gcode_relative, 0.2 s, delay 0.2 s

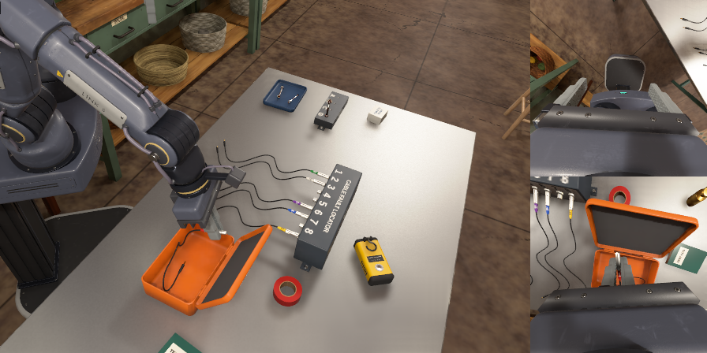R 407 -548 1004, 27 -14 -95, -45 -89 0, 7. L 363 101 1153, 0 0 -100, 0 -100 0, 110. Camera 324 -1006 1627, 25 66 -71, 96 -28 7

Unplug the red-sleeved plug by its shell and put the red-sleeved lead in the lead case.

T1 G91 G1 X-2.4 Y13.4 Z-34.2 A0.4 B0.2 C5.1 S0.0
